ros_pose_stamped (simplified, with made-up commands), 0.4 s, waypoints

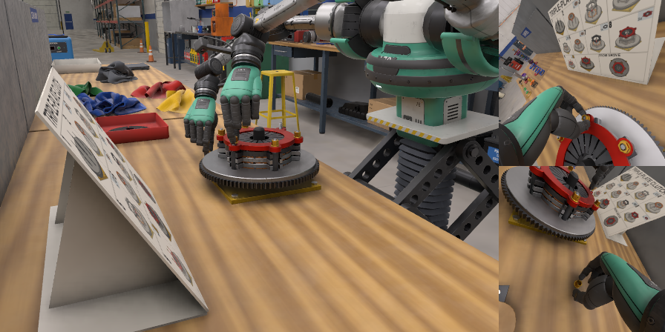R 498 -225 16, 0 1 -100, 50 87 1, 11, tips 15 28 124, 15 66 126, 7 43 74, -10 41 66, -21 39 60. L 519 40 121, -1 0 -100, -54 -84 0, 1, tips 16 -36 124, 16 -58 125, 7 -45 62, -11 -43 56, -22 -42 50. Base. Camera 796 821 342, -35 -88 -32, -93 37 -1
right_pose: {position: {x: 0.4984, y: -0.2250, z: 0.0164}, orientation: {x: -0.258, y: -0.966, z: -0.003, w: 0.001}}
right_gripper: {position: 0.0111}
right_thumb: {thumb_x: 0.0152, thumb_y: 0.0283, thumb_z: 0.1241}
right_index: {index_x: 0.0148, index_y: 0.0658, index_z: 0.1258}
right_middle: {middle_x: 0.0067, middle_y: 0.0430, middle_z: 0.0738}
right_ring: {ring_x: -0.0102, ring_y: 0.0406, ring_z: 0.0660}
right_little: {little_x: -0.0215, little_y: 0.0394, little_z: 0.0596}
left_pose: {position: {x: 0.5187, y: 0.0399, z: 0.1214}, orientation: {x: 0.960, y: -0.281, z: -0.004, w: 0.001}}
left_gripper: {position: 0.0010}
left_thumb: {thumb_x: 0.0156, thumb_y: -0.0355, thumb_z: 0.1244}
left_index: {index_x: 0.0158, index_y: -0.0582, index_z: 0.1251}
left_middle: {middle_x: 0.0065, middle_y: -0.0448, middle_z: 0.0622}
left_ring: {ring_x: -0.0105, ring_y: -0.0431, ring_z: 0.0560}
left_little: {little_x: -0.0221, little_y: -0.0422, little_z: 0.0505}
base: {forward: 0.0000, left: 0.0000, turn_left: 0.000}

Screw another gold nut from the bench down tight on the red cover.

right_pose: {position: {x: 0.4981, y: -0.2247, z: 0.0156}, orientation: {x: -0.258, y: -0.966, z: -0.003, w: 0.001}}
right_gripper: {position: 0.0110}
right_thumb: {thumb_x: 0.0153, thumb_y: 0.0281, thumb_z: 0.1241}
right_index: {index_x: 0.0146, index_y: 0.0655, index_z: 0.1257}
right_middle: {middle_x: 0.0067, middle_y: 0.0430, middle_z: 0.0740}
right_ring: {ring_x: -0.0103, ring_y: 0.0406, ring_z: 0.0652}
right_little: {little_x: -0.0208, little_y: 0.0396, little_z: 0.0590}
left_pose: {position: {x: 0.5204, y: 0.0445, z: 0.1214}, orientation: {x: 0.764, y: -0.645, z: -0.003, w: 0.002}}
left_gripper: {position: 0.0000}
left_thumb: {thumb_x: 0.0166, thumb_y: -0.0496, thumb_z: 0.1198}
left_index: {index_x: 0.0186, index_y: -0.0443, index_z: 0.1203}
left_ring: {ring_x: -0.0108, ring_y: -0.0433, ring_z: 0.0560}
left_little: {little_x: -0.0217, little_y: -0.0422, little_z: 0.0504}
base: {forward: 0.0001, left: 0.0000, turn_left: 0.000}
